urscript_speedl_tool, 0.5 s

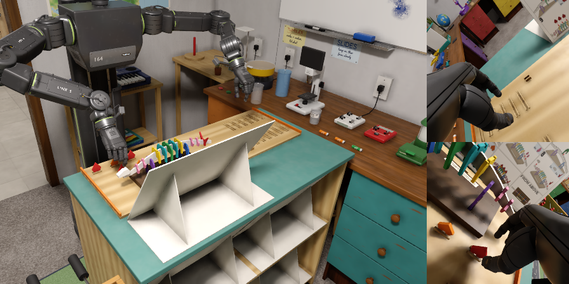R -281 654 958, 0 100 0, 64 0 -77, 20, tips 13 17 105, 13 62 105, 5 36 63, -9 33 55, -18 33 50. L 132 544 1267, 0 100 -1, -64 0 77, 18, tips 12 -18 105, 13 -61 106, 5 -36 62, -8 -33 56, -18 -33 50. Base. Camera 721, 2 51 86, 100 -4 0

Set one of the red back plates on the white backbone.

speedl(in_tool([0.001, 0.001, 0.028, 0.00, 0.00, 0.00]), a=5) # right
rq_move(219) # right
set_thumb([0.000, 0.011, 0.000]) # right
set_index([0.000, -0.008, 0.000]) # right
set_middle([0.000, 0.000, 0.000]) # right
set_ring([0.000, 0.000, 0.000]) # right
set_little([0.000, 0.000, 0.000]) # right
speedl(in_tool([-0.001, -0.001, 0.001, 0.00, -0.01, 0.00]), a=5) # left
rq_move(198) # left
set_thumb([0.000, 0.000, 0.000]) # left
set_index([0.000, 0.000, 0.000]) # left
set_middle([0.000, 0.000, 0.000]) # left
set_ring([0.000, 0.000, 0.000]) # left
set_little([0.000, 0.000, 0.000]) # left
set_base([0.000, 0.000, 0.000])
